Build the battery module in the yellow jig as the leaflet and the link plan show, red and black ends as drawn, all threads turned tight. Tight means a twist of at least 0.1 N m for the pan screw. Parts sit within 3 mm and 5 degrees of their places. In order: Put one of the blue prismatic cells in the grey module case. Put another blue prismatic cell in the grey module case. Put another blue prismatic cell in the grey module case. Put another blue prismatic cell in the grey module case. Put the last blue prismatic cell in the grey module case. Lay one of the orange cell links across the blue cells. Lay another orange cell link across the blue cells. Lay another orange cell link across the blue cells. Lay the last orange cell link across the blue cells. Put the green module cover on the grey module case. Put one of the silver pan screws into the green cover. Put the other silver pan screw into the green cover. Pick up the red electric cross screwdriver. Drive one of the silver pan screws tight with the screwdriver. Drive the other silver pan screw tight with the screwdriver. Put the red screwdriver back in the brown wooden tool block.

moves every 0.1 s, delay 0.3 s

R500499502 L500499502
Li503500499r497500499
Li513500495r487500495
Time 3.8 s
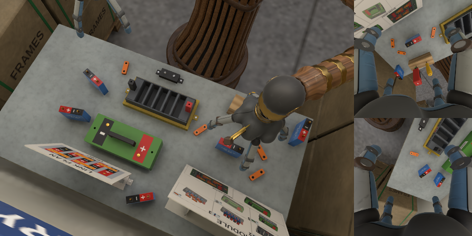C572 R435678403500600498437499422195t500390679i609500679m500609679r391500679e391627497 L550691302499600500401499516195t500610679i610500679m500390679r390500679e639634357

Li523500489r477500489
Li529500483r471500483
Li523500484r477500484
Li514500489r486500489
Li507500494r493500494
hold
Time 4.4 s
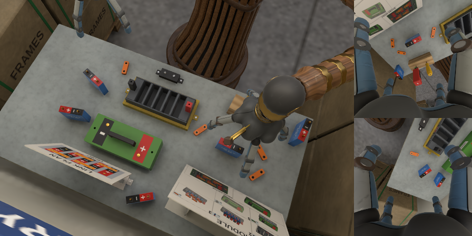C572 R435678403500600498437499422195t500390679i609500679m500609679r391500679e391627497 L550691302499600500401499516195t500610679i635500666m500390679r364500666e639634357

hold
Ri503500499r497500499
Ri513500494r487500494
Ri523500489r477500489
Ri526500486r474500486
Ri522500486r478500486
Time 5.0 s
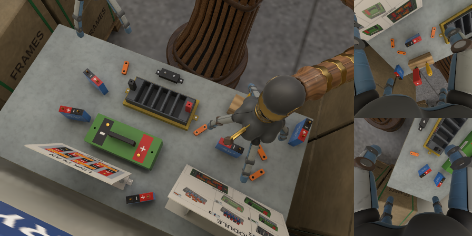C572 R435678403500600498437499422195t500390679i611500679m500609679r389500679e391627497 L550691302499600500401499516195t500610679i646500658m500390679r354500658e639634357

Ri515500488r485500488
Ri509500492r491500492
hold
hold
B503499505
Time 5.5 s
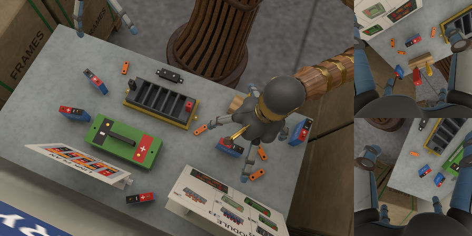C572 R435678403500600498437499422195t500390679i643500659m500609679r357500659e391627497 L550691302499600500401499516195t500610679i646500658m500390679r354500658e639634357

B511497519
B520494536
B529491549
B535490558
B536490562
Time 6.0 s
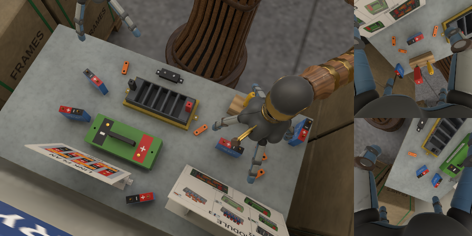C572 R437678394500600498442498419195t500390679i645500658m500609679r355500657e388627485 L559690300499600500401499510195t500610679i646500658m500390679r354500658e643634360

B534491559
B529492551
B521494538
B511496521
hold
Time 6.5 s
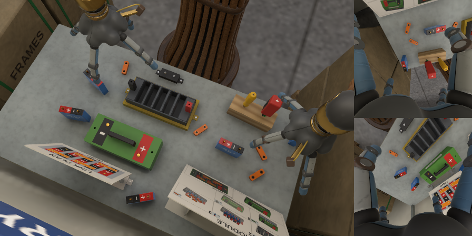C572 R448679361501600499459499409195t500390679i645500657m500609679r355500657e382627446 L586691293499600500401499490195t500610679i646500658m500390679r354500658e656634369

hold
L499498502
hold
hold
hold
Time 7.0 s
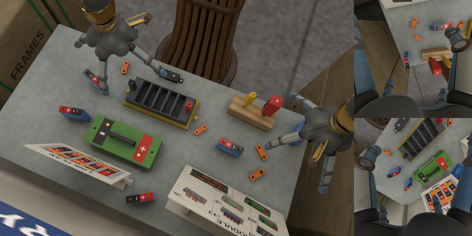C572 R452678355501600498464499407195t500390679i645500657m500609679r355500657e381627431 L594690295499600499401499485195t500610679i646500658m500390679r354500658e661634375

hold
hold
hold
hold
R491505499499502500500t500505500m500495500 L504503504500503500500t500495500m500505500
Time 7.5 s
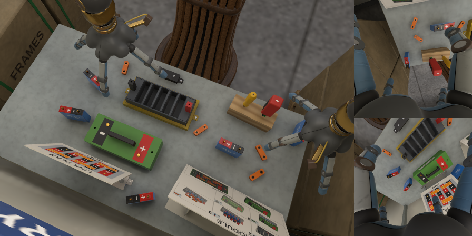C572 R452678354501600498464499407195t500390679i645500657m500609679r355500657e381627430 L594691294499600500401499485195t500610679i646500658m500390679r354500658e661634374

R482511497498504500500t500508500m500493500 L508507508500506501500t500492500m500508500
R476515497496509500500t500512500m500489500 L510508510501510502500t500488500m500512500
R473516497494514501500t500506502i498500502m500491503r502500502 L510507509501514502500t500494502i498500502m500509503r502500502
R473517497493516500500t500498500i501500500m500500499r499500500 L509507508501516502500t500502500i501500500m500500499r500500499
R474517497493517500500t500501499m500497499e488508517 L508507508501517503500t500499499m500503499r500500499
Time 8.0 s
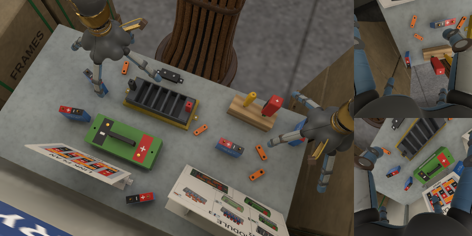C572 R447682353501600497460497408187t500397679i645500657m500603679r355500657e380629432 L596693296498600500400498491186t500603679i646500658m500397679r354500658e662635376

R474516497492517499500t500507498m500493498e488507519 L508507507501517503500t500493498m500507498r499500499
R474515497492517499500t500511499m500490499 L509507507501517503500t500489499m500510499
R474516497492517499500t500510500m500488500 L508506508500517503500t500489500m500512500e505508505
R474516497492517498500t500508500m500488500 L508506507500517503500t500492500m500513500
R474517497492517497500m500487500 L508506507500517503500t500494500m500513500
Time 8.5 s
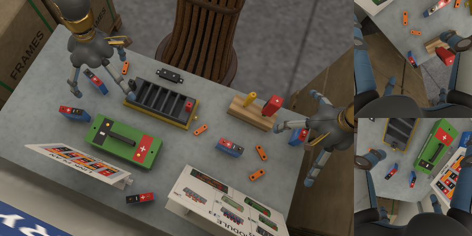C572 R433691349498599484433487427169t500405679i647500657m500594679r354500657e372633443 L601698300493600503403493523168t500595679i646500658m500407679r354500657e667642380

R474517496491516497500t500505500m500488500 L508506508500517504500t500495500m500512500
R474516496491516497500t500506500m500488500 L508506508500517504500t500494500m500512500
R474516497491516497500t500508500m500495500e492516518 L509507508500517503500t500492500m500505500
R475516497491516496500t500509500m500495500 L509507507499517503500t500491500m500505500
R475516497491516495500t500509500m500496500 L508507507499517504500t500491500m500503500e504510504
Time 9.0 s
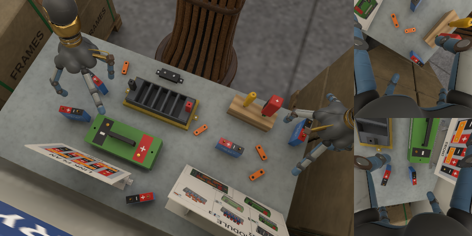C572 R417702345495595469411482459138t500417679i646500657m500574679r354500657e364644455 L606702304487599506419486557136t500583679i645500658m500427679r354500657e672650385

R474517497491516495500t500508500 L508506508499516504500t500492500
R474517497491515495500t500504500 L508506508499516504500t500496500
R475518497491515494500t500504500 L508507507499517504500t500498500m500504500
R476519497491515494500t500504500i498500501m500492499r502500501 L508507507499517504500t500494500i498500502m500511499r505500504
R477522497491515494500t500502500i499500500m500499500r501500500e499530516 L509506507499516504500t500498500i501500499m500500501r500499500e503508505
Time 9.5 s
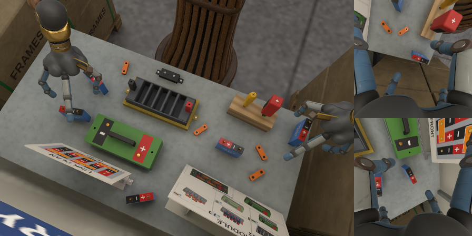C572 R404710342492590457402486488120t500429679i646500657m500568679r354500657e361653464 L611706307483598509441483579119t500571679i645500658m500431679r354500657e674655389

R478524498491513494500t500501500m500501500e500529515 L509506507498516504500i501500499m500497500r499500499e502508506
R485524499494509496500i502500499r498500499 L508506508498517505500e502510505
R491521500497505498500 L508507508498517505500
R497513500 L508508507498516505500m500499500
R499504501499500500500 L508508506497516505500i502500498
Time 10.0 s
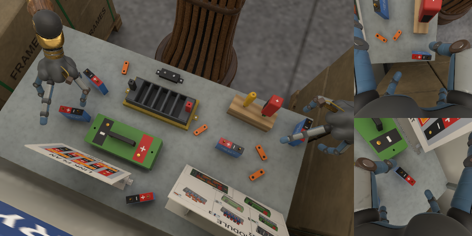C572 R392722339490584446401498516114t500432679i645500658m500566679r355500658e360669473 L615710310478597512472482594114t500567679i645500659m500434679r355500658e677661393

L508507506497516505500
L508507507497516504500
L507508507497516505500e501507503
L506509507497516505500e503500505
L506509506497516505500e503494504
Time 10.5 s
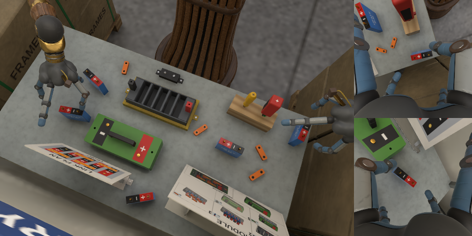C572 R390727339490583445402500519116t500432679i646500657m500567679r354500657e360675475 L620715314473595515505486599116t500568679i644500659m500432679r354500657e678668397

L507509506497516505500e502497503
L506510505496515505500
L505512505496514505500
L504513504497511504500
L503513504498507502500
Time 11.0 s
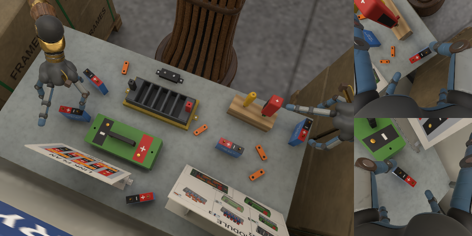C572 R390727339490583445402500519116t500432679i646500657m500567679r354500657e360675475 L624721317468593518540495592116t500568679i644500659m500432679r354500657e680670402

L501508503
L500501502500500500500
L499498501
hold
hold
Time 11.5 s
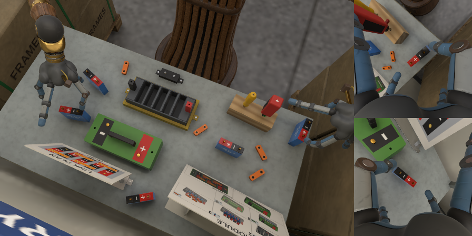C572 R390727339489583445402500519116t500432679i646500657m500567679r354500657e360675475 L625727318466592520550500586116t500568679i644500659m500432679r354500657e680675403

hold
L500498502
R499499502
hold
L499498502
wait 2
R500507501
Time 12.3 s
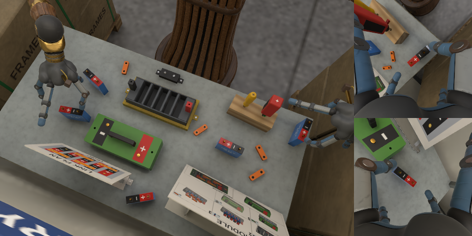C572 R390727339489583445402500519116t500432679i646500657m500567679r354500657e360675476 L625726318466592520550500587116t500568679i644500659m500432679r354500657e680675403

R500517501
R500526500e504516498
R499530500t500503500m500497500e504515499
R499527501t500505500m500495500e504515500
R499521502e503513501
R500515502t500505500m500495500
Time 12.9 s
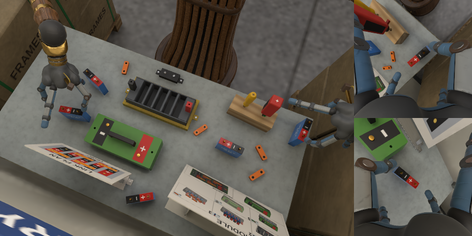C572 R390735339490583445402500519116t500432679i646500657m500567679r354500657e362681476 L625726318466592520550500587116t500568679i644500659m500432679r354500657e680675403

R500510502t500505500m500495500
R500505501t500505500m500495500
Rt500505500m500495500
Rt500505500m500495500
Rt500505499m500493499
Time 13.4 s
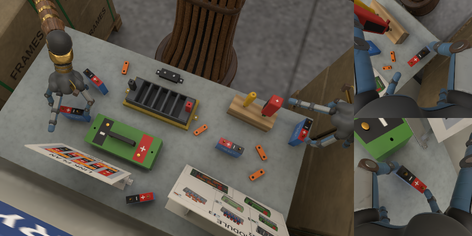C572 R390745339490583445402500519103t500439679i646500657m500561679r354500657e363685476 L625726318466592520550500587116t500568679i644500659m500432679r354500657e680675403

Rt500517495i496500503m500475493r504500503
Rt500528490i493500506m500459485r507500506
Rt500532488i493500506m500454481r507500506
R499499502t500533488i492500506m500454481r508500506
Ri492500506m500454481r508500506
Rt500532488i492500506r508500506
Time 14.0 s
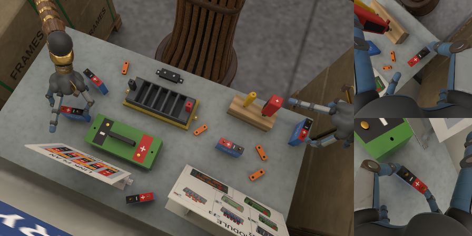C572 R390745339489583445402500519093t500444678i641500662m500557678r359500662e363686476 L625726318466592520550500587116t500568679i644500659m500432679r354500657e680675403

Ri492500505r508500505
R500497501i492500505r508500505
R500490502i492500505r508500505
R500479502500499500500i492500505r508500505e497487497
R504467503500495500500e494478500
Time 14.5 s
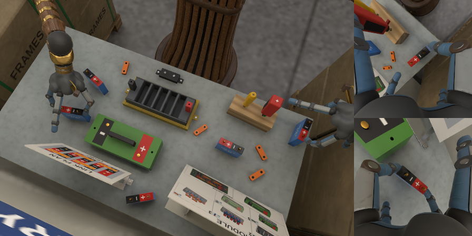C572 R390745339489583445402500519093t500444678i630500670m500557678r370500670e363686476 L625726318466592520550500587116t500568679i644500659m500432679r354500657e680675404

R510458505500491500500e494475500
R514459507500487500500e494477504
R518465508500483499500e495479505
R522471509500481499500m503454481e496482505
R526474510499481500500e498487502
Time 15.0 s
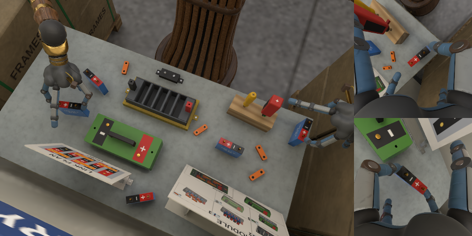C572 R393731340495583444400499509093t500444678i621500675m498557678r379500675e361678477 L625726318466592520550500587116t500568679i644500659m500432679r354500657e680675404

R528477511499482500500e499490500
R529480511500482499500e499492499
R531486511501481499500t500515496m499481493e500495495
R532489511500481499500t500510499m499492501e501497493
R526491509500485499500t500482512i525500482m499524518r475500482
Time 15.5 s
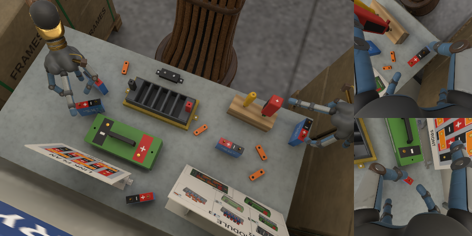C572 R408716345514583445403499475026t500473668i621500676m501518664r379500676e358669480 L625726318466592520550500587116t500568679i644500659m500432679r354500657e680675404

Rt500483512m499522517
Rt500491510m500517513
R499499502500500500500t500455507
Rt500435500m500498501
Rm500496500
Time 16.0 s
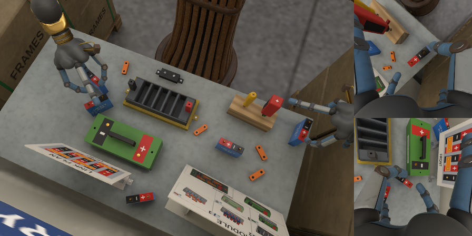C572 R420711349526583450412499452043t500466678i641500662m500528677r359500662e358666479 L625726318466592520550500587116t500568679i644500659m500432679r354500657e680675403

R500500501t500473495m500495500
Rt500500498m500495500
Rt500511500m500495500
Rt500515500m500495500
Rt500513500m500495500
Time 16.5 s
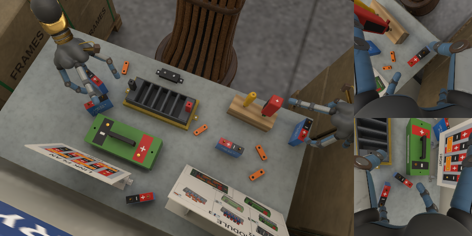C572 R420711349526583450412499452103t500403679i645500658m500526679r355500658e358666478 L625726318466592520550500587116t500568679i644500659m500432679r354500657e680675403

Rt500510500m500495500
Rt500507500m500495500
Rt500505500m500495500
Rt500505500m500494500
Rt500505500m500494500
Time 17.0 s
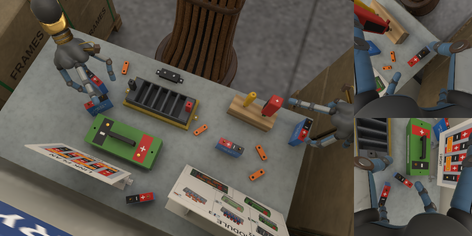C572 R420711349526583450412499452077t500422679i645500658m500519679r355500658e358666478 L625726318466592520550500587116t500568679i644500659m500432679r354500657e680675403

Rt500505500m500494500
Rt500505500m500494500
Rt500505500m500494499
Rt500505500
Rt500505500
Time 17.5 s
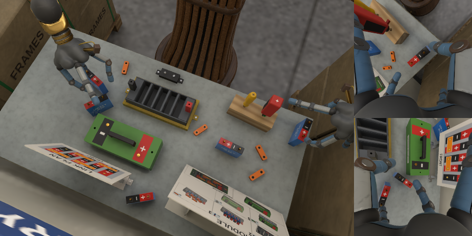C572 R420711349526583450412499452060t500430679i645500658m500510680r355500658e358666478 L625726318466592520550500587116t500568679i644500659m500432679r354500657e680675403

Rt500505500
Rt500505500
Rt500505500
Rt500505500
Rt500505499
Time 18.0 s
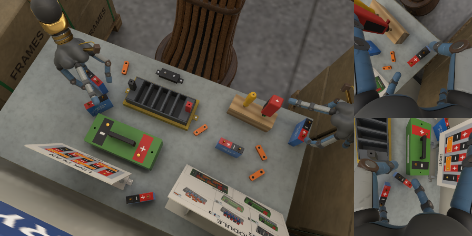C572 R420711349526583450412499452049t500438679i645500658m500506679r355500658e358666478 L625726318466592520550500587116t500568679i644500659m500432679r354500657e680675403

Rt500506499
Rt500505500
Rt500504500
Rt500504500
Rt500505500
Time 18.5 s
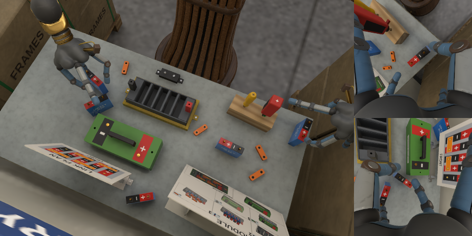C572 R420711349526583450412499452040t500446678i645500658m500506679r355500658e358666478 L625726318466592520550500587116t500568679i644500659m500432679r354500657e680675403

hold
Rt500504500
Rt500505500
Rt500505500
Rt500505500
Rt500505500
